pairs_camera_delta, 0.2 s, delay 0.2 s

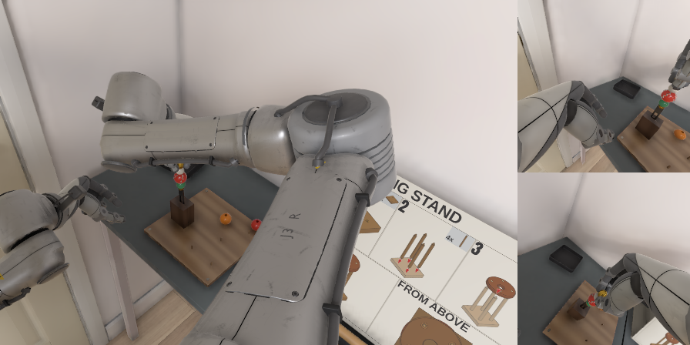R -161 -19 825, -9 74 67, 55 -52 65, 7, tips 17 39 133, 25 62 135, 7 62 135, -11 43 65. L -293 77 841, 53 42 74, 40 64 -65, 15, tips 15 -29 135, 17 -72 135, 7 -47 80, -11 -44 71. Base. Camera 737, 10 -74 -67

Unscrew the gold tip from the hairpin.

R: position x=+2 y=+1 z=+0 rotation rx=+4.6 ry=-37.0 rz=-32.8 grip=-7 thumb thumb_x=+0 thumb_y=+14 thumb_z=-5 index index_x=-2 index_y=-8 index_z=-3 middle middle_x=+0 middle_y=-7 middle_z=-3 ring ring_x=+0 ring_y=+1 ring_z=-4 | L: position x=+0 y=+0 z=+0 rotation rx=+0.0 ry=-0.1 rz=+0.0 thumb thumb_x=+0 thumb_y=+0 thumb_z=+0 index index_x=+0 index_y=+0 index_z=+0 middle middle_x=+0 middle_y=+0 middle_z=+1 ring ring_x=+0 ring_y=+0 ring_z=+0 | base forward=+0 left=+0 turn_left=+0.0
